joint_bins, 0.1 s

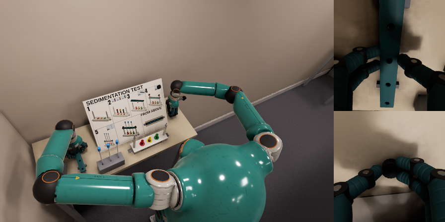R joints 86 34 -79 76 86 -80 -123, 513 -63 869, 0 0 -100, -100 -5 0, 17, tips 0 -17 145, 12 16 146, -12 17 147. L joints 65 94 -77 94 -81 67 -68, 399 504 884, 0 0 -100, 13 -99 0, 21, tips 0 19 145, 12 -19 146, -12 -19 147. Torso joints 485. Base. Camera -137 381 1888, 52 -33 -79, -37 -92 14

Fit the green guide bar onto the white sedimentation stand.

128 128 128 128 128 128 128 4 128 128 128 128 128 128 128 128 128 133 133 133 130 131 138 120 12 128 128 128 128 128 128 128 128 128 128 128 128 128
